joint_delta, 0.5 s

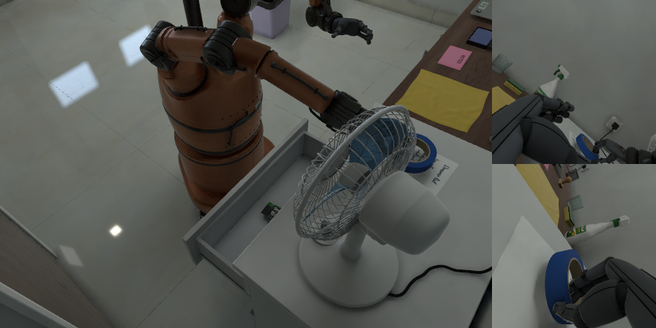R joints -4 62 0 52 32 29 -90, 737 -50 384, 41 2 -91, 49 84 24, 12, tips 15 25 104, 15 50 106, 3 49 105, -10 43 101. L joints 24 24 -4 140 -53 -82 87, 458 185 493, 48 -87 13, -87 -49 -7, 81, tips 13 10 103, 18 -89 104, 3 -89 105, -11 -90 102. Torso joints 10. Camera 867 -706 1094, -44 44 -78, 76 65 -7

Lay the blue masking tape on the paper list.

R481503475502483490512488t499521493i501483493m501496499r500500500
